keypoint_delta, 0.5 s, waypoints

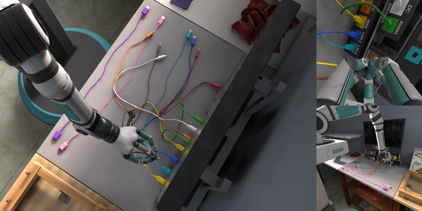R -13 1125 86, 79 50 -36, 14 -72 -68, 3, tips 0 -12 147, 6 -4 143, 3 6 142, -7 8 145, -17 1 144. Base. Camera 1274, 1 98 22, 100 -1 0

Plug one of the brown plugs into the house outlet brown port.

R513513489499506505501495494t501523484i480508482m489483485r516480481l525493486 B500500500
